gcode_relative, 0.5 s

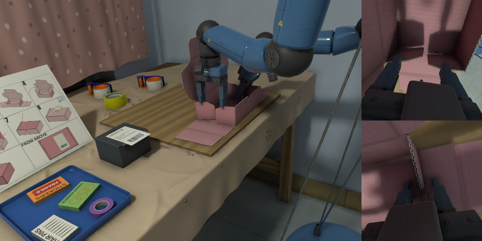R 484 -148 40, 42 4 -91, 10 -100 0, 40. L 461 72 92, 2 0 -100, -100 -6 -2, 75. Base. Camera -93 785 434, 65 -64 -41, -73 -67 -11

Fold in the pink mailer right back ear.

T1 G91 G1 X0.3 Y0.0 Z0.0 A0.0 B0.0 C0.0 S0.0
T2 G91 G1 X0.0 Y0.0 Z0.0 A0.0 B0.0 C0.0 S75.8
